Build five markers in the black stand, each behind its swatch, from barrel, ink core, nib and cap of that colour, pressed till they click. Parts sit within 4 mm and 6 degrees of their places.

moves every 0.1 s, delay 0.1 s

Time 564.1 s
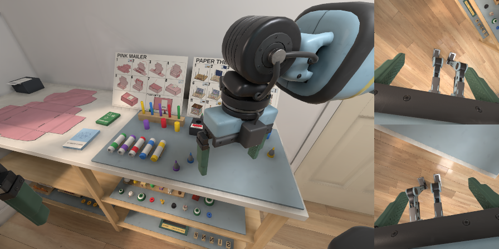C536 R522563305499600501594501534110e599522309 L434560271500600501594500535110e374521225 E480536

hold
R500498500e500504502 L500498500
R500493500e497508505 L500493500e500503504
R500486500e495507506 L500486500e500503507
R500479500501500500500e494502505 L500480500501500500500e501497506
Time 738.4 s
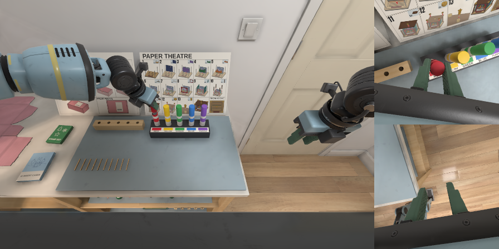C550 R584597316500598518600500500036e642548255 L466609366521591537586500450023e400535298 E500550

L500512501
L501512501e504503502
L501516501
L500516500
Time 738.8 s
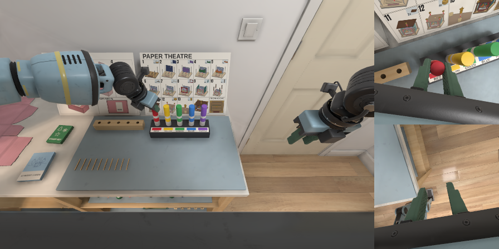C550 R584597317500598518600500500036e642548256 L467612368522590538586500450023e401537299 E500550

L498514499
L498505498
L498496497
L499494498
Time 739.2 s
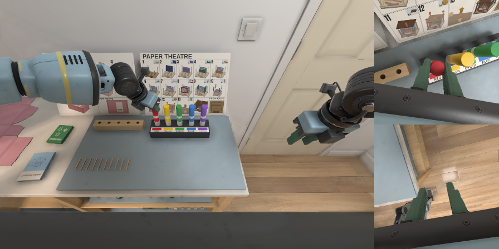C550 R584597317500598517600500500036e641548256 L467613367521590537586500450023e401537299 E500550

L499494499
hold
hold
hold
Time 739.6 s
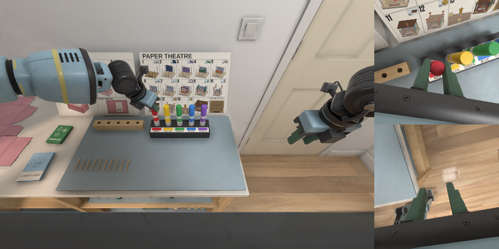C550 R584597317500598518600500500036e642548256 L466611367521590537586500450023e400536298 E500550

L500503499
L500506499499500500513
hold
hold
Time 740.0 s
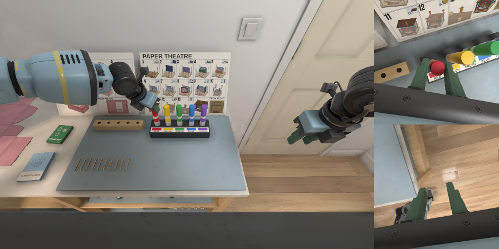C550 R584597317500598518600500500036e642548256 L466612367522590537586500450035e400537298 E500550

L500500500
L500498500
L500488500
L499474500500500500524e498485497
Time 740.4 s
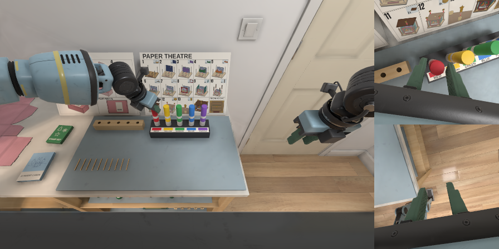C550 R584597317500598518600500500036e642548256 L466612366521591536586500450036e400537298 E500550

L496463497e494479494
L492459492e488478490
L484465483
L476472476
